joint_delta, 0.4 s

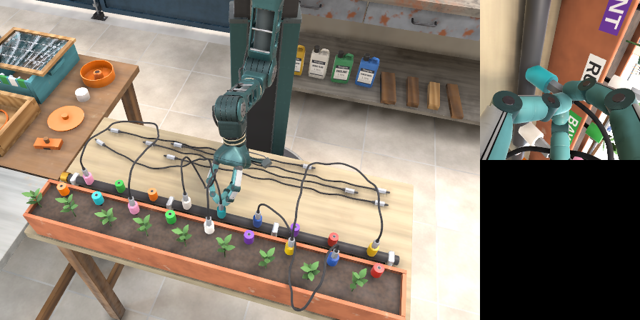R joints 19 6 108 11 -103 13, 516 -124 86, 73 -22 -65, 51 -45 73, 2, tips 0 4 142, 10 6 151, -10 6 151. Torso joints 715. Base. Camera 1106 -78 982, -63 0 -78, 0 100 0

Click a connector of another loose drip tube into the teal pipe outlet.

R502487528502487502519t500474510i509505501m491505501 B500500500
